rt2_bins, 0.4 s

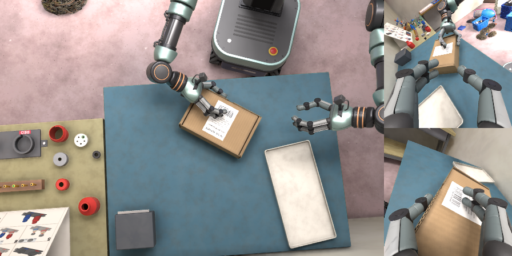R 644 -92 935, 11 91 -40, 88 9 46, 56, tips 0 -38 145, 12 36 146, -12 35 146. L 646 138 1050, 8 -88 -47, -89 15 -44, 36, tips 0 27 145, 12 -26 147, -12 -26 147. Base. Camera 929 -119 2161, -15 -4 -99, -25 97 0

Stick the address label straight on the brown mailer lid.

0 128 128 128 128 128 128 153 128 129 128 128 127 128 128 129 128 128 128 128 128 128 128 182 128 128 128 128 128 128 128 128 128 128 128 128
